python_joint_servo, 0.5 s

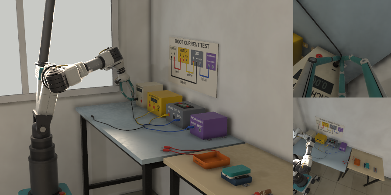R joints 116 -18 -110 70 91 -70 -3, 661 288 49, 37 2 -93, -5 100 0, 1, tips 0 -14 199, 5 -1 200, -1 0 200. Torso joints 218. Base. Camera -314 -2323 695, 37 90 -22, 92 -38 0
arm.servo_j([2.022, -0.320, -1.924, 1.230, 1.590, -1.219, -0.055])
arm.gripper.move(0.001)
arm.move_thumb(0.000, -0.014, 0.199)
arm.move_index(0.005, -0.001, 0.200)
arm.move_middle(-0.001, 0.000, 0.200)
torso.move(0.218)
base.move(0.000, 0.000, 0.000)

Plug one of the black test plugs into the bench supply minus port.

arm.servo_j([2.033, -0.307, -1.928, 1.272, 1.575, -1.213, -0.023])
arm.gripper.move(0.032)
arm.move_thumb(0.000, 0.006, 0.192)
arm.move_index(-0.026, -0.015, 0.184)
arm.move_middle(0.026, -0.015, 0.185)
